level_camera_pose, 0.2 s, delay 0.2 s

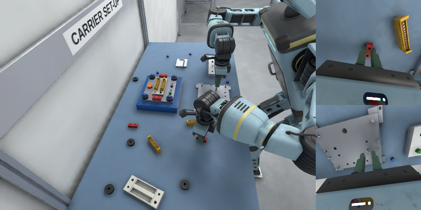R 258 607 730, 0 100 0, 18 0 98, 20. L 131 654 432, 0 100 0, 52 0 85, 15. Base. Camera 670, -6 71 70, 100 9 0
R565652432500600500518500598020 L533663358500600500552500585015 B500500500

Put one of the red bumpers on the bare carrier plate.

R564652435 L533662358500600500552500585000
